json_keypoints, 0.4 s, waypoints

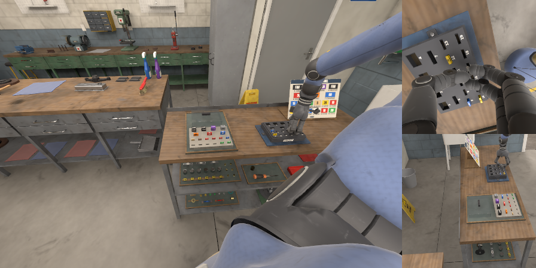R 324 -877 74, -3 2 -100, -56 82 3, 0, tips 0 -11 159, 15 9 161, -15 3 157. Base. Head -37 40. Camera 119 -61 612, 61 -46 -65, -61 -80 0
{"arm": {"points": [327.6, -879.2, 193.4, 329.3, -885.6, 73.2, 318.0, -869.1, 73.8], "thumb": [0.0, -11.1, 158.6], "index": [15.2, 8.9, 160.8], "middle": [-15.2, 2.5, 157.5]}, "base": [0.0, 0.0, 0.000], "head": [-0.650, 0.700]}

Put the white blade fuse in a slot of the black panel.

{"arm": {"points": [336.2, -876.9, 185.4, 329.7, -886.2, 65.5, 318.6, -869.6, 66.5], "thumb": [0.0, -3.4, 153.6], "index": [15.2, -0.1, 156.8], "middle": [-15.2, 0.7, 156.2]}, "head": [-0.648, 0.701]}
